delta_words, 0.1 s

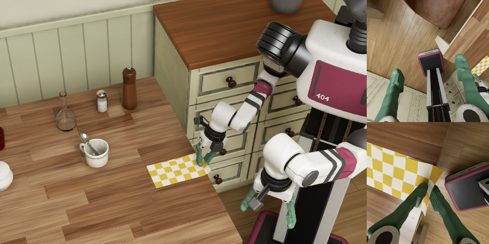R 136 1520 1350, -25 96 -10, 90 27 35, 3. L 252 1144 862, 0 100 0, -92 0 40, 100. Camera 1532, 3 70 71, 100 -5 0

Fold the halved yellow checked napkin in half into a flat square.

R left 2 near 1 tipaway 3 tipright 7 open 3 L left 1 tipaway 0
